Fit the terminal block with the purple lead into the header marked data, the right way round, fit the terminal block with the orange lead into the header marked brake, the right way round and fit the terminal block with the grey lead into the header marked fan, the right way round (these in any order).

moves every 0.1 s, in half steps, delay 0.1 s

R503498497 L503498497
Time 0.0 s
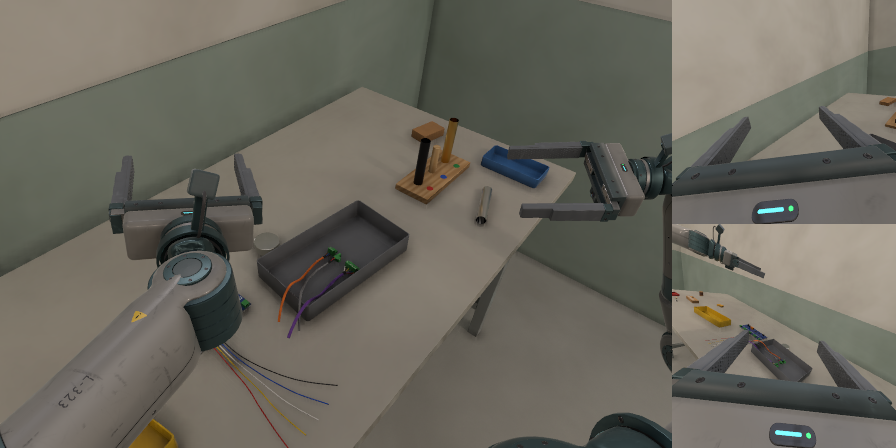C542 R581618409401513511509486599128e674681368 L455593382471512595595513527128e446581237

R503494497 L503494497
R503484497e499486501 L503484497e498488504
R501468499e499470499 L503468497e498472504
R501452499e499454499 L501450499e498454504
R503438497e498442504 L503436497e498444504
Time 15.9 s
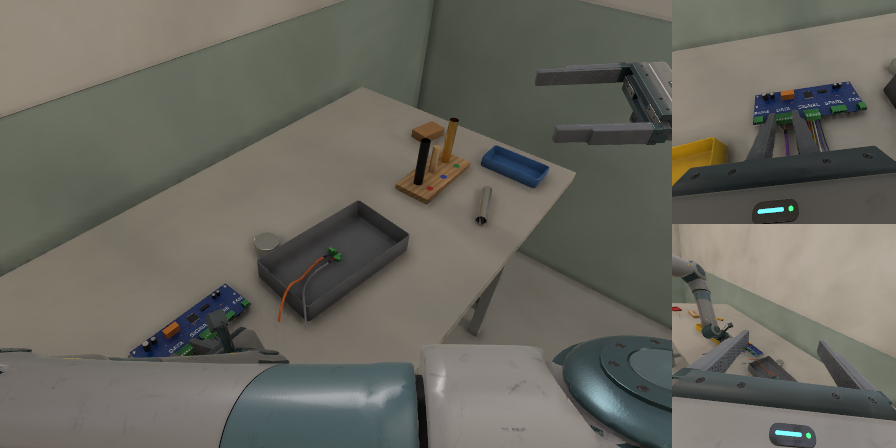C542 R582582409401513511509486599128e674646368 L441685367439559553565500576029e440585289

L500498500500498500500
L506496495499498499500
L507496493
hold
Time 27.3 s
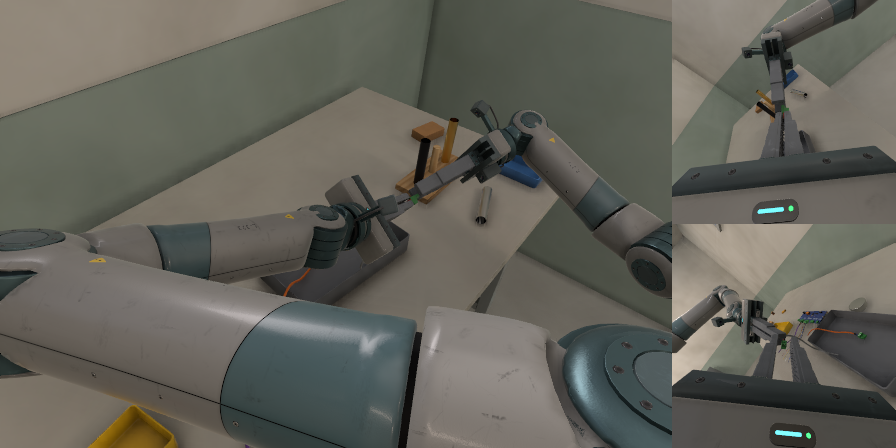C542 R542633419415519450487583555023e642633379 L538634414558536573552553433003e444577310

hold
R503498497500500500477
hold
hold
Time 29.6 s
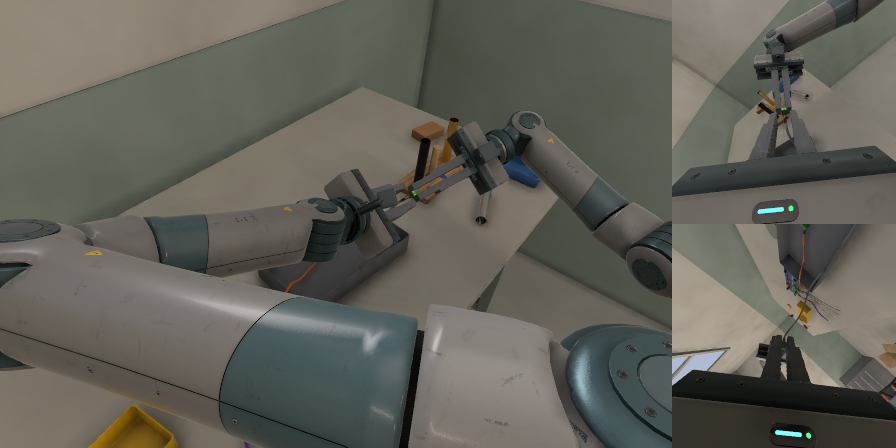C542 R542634418416519450551556435009e642633380 L538632415558536573552553433024e444574310

R503498497496500498500 L525490510500498503500
L519494507500498503500
L515494505
hold
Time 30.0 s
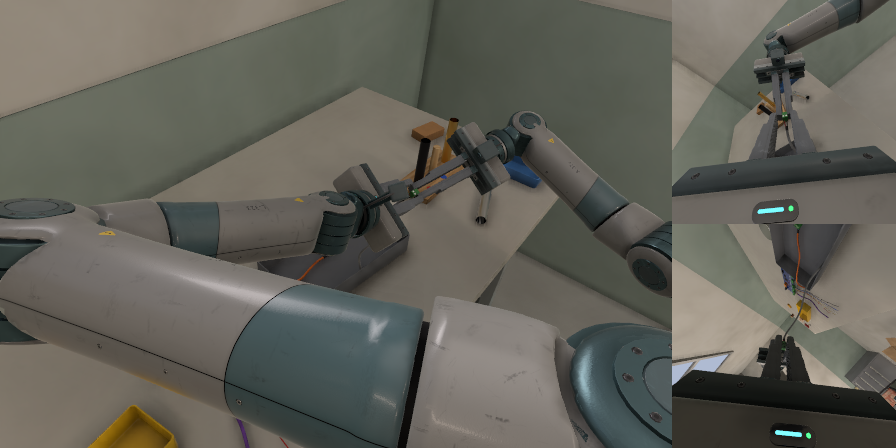C542 R542634418416519450552553433009e643633380 L541631416557537573552553433024e445573314

hold
hold
hold
L503498497500500500475
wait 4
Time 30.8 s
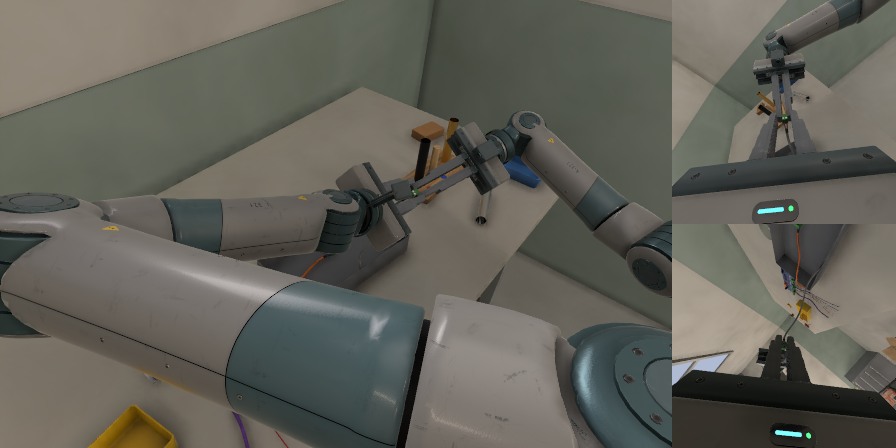C542 R542634418416519450552553433009e642633380 L542631417557537573552553433024e445572315

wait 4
R503498497
hold
hold
R503498497500500500514
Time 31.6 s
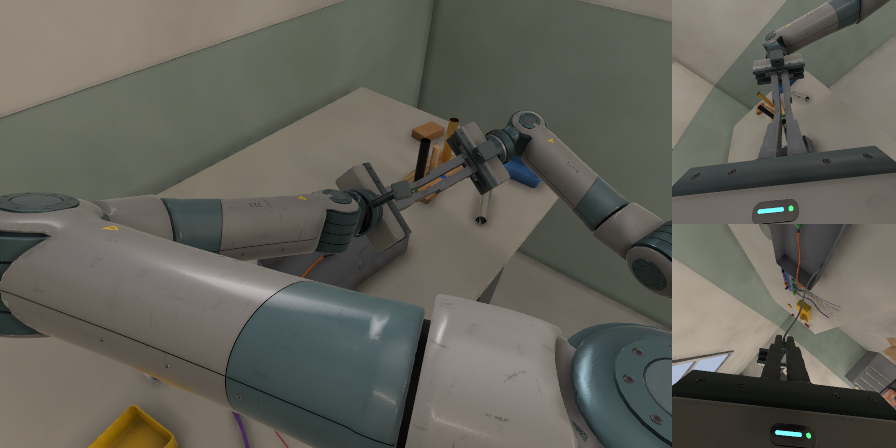C542 R542634419416519450552553433009e642633380 L542631416557538573552553433008e445572315

L501496499
hold
hold
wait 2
R517494507
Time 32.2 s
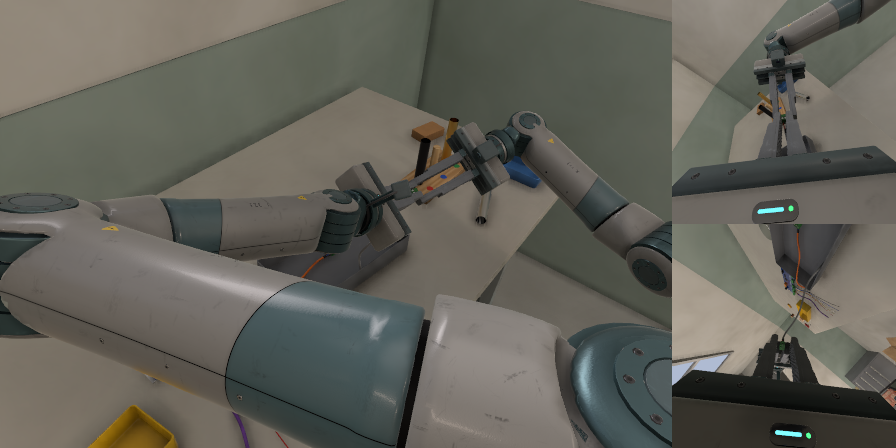C542 R542634418416519450552553433023e642633380 L542630417557537573552553433008e445572315

R536490516501500501500 L500498497
R568484531504500502500 L490498495499494499500
R594480537508498501500e544478525 L477500489497488497500
R606482529521496500500e555486520 L453502480495476491500
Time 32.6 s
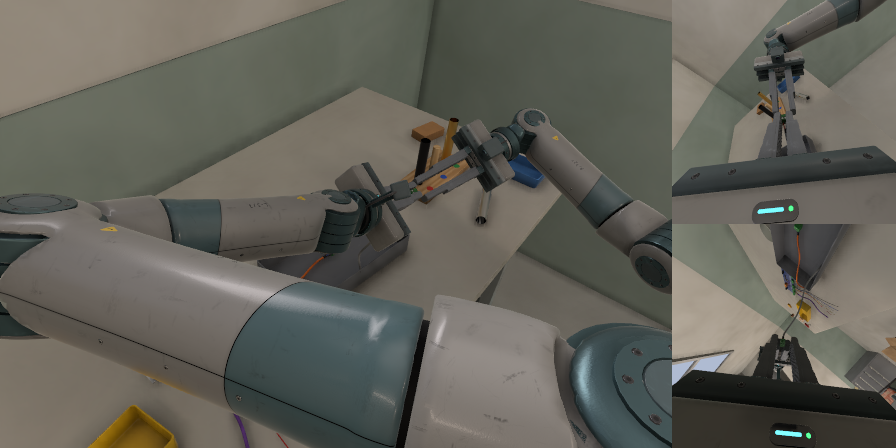C542 R546633421416519450552553433023e645632381 L541631416556537574552553433008e445572315

R601488512530492500500 L431504470495466488500
R579492499530492500500 L416506465494458484500
R554496495524494500500 L407504462494454484500
R532498493 L406504463494452484500
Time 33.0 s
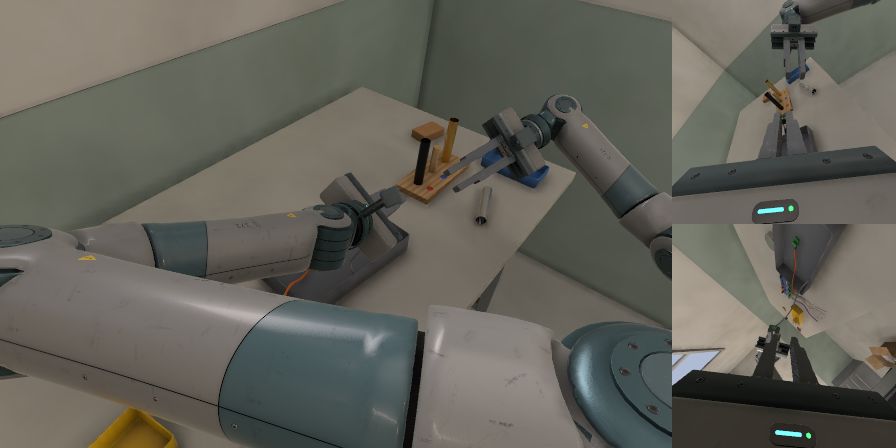C542 R562631425417525451553561442023e654632383 L532632413546537581565548441008e442575306

L404506464494452484500
R509498498503498500500 L404506464494452484500
L403506463494452484500
L405506462494452484500
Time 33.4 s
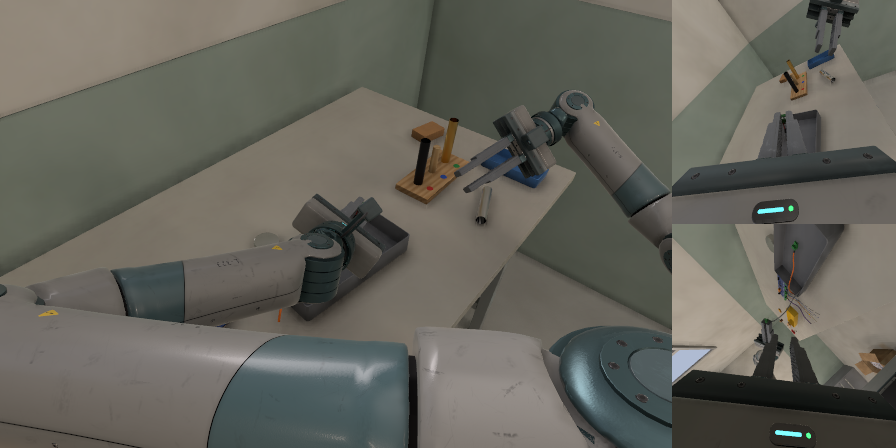C542 R565631424418529451554565446023e657632383 L517633407528537589582539459008e440577294

L405506462494452484500
L407508462493452483500
L407512465493450483500
L413516465493452483500
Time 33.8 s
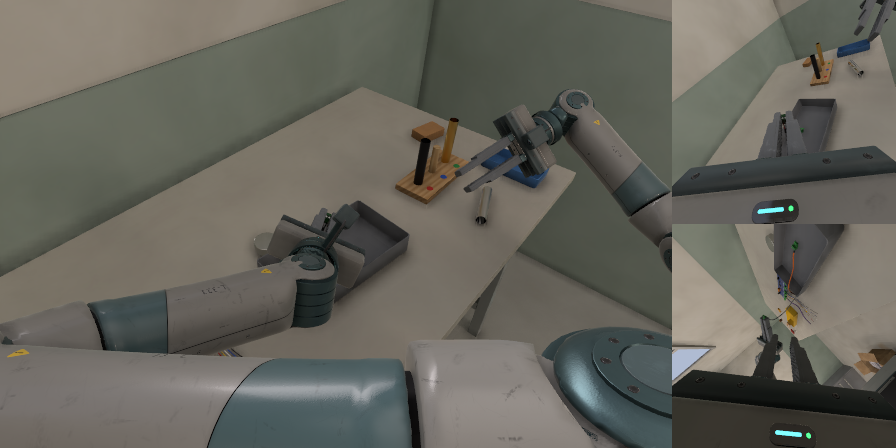C542 R565631424418529451554565447023e657631383 L501634401507538592594530480008e439577285

L416522465494452484500
L421530468492452485500
L427536469492450485500
L434544473492450485500
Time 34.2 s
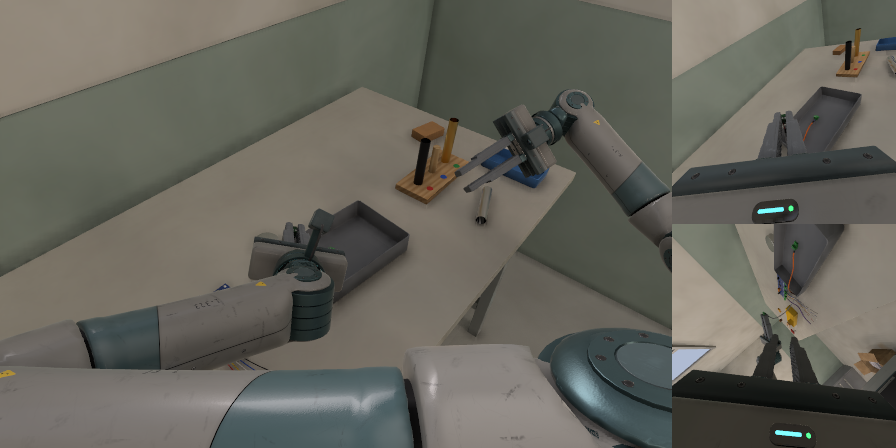C542 R565631424418529451554565447023e657631383 L487638396487542590598520505008e438578282

L441554475494452484500
L449564476494452484500
L456576478493452483500
L470590481491452484500
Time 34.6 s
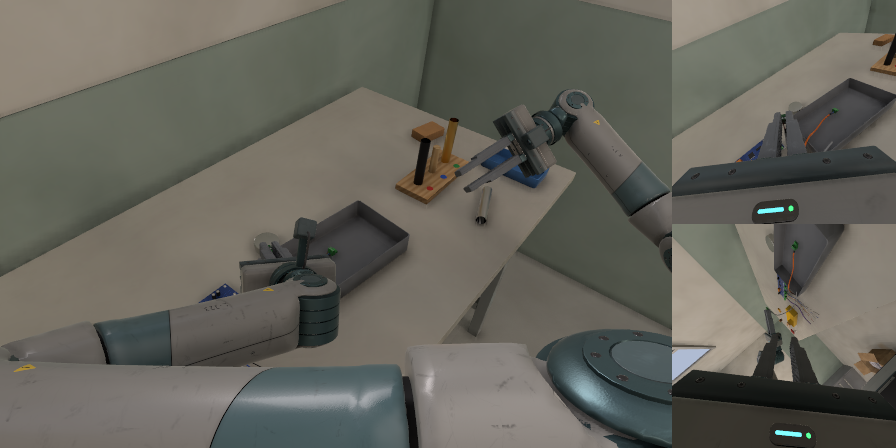C542 R565631424418529451554565447023e657631383 L477646392468547582595512530008e439581285

L478602487491452484500e528558582
L488616489491452484500e534568587
L495622491492452485500
L498628491492452485500
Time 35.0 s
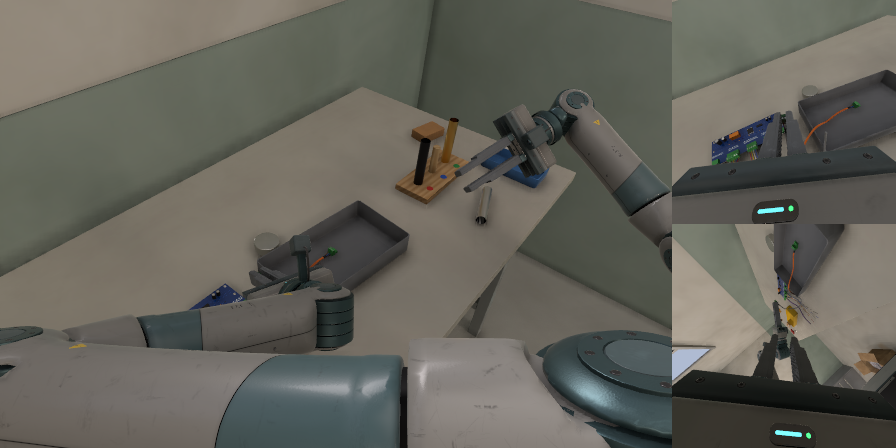C542 R565631424418529451554565447023e657631383 L472661390453554570585505553008e443590296

R503498497 L495622494494454484500
L486594505494464487500
L478562514496476490500
L478530517
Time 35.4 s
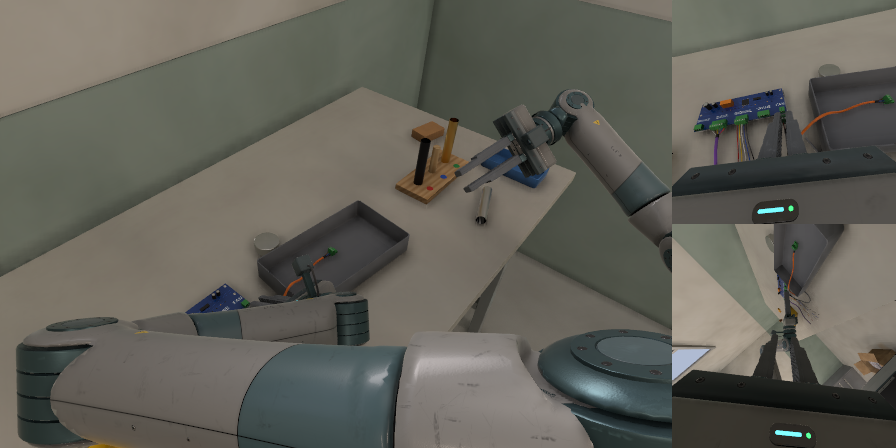C542 R565631424418529451554565447023e657631383 L471681390443561555569501572008e449602307

L484512515
L491502508
L496498504
hold
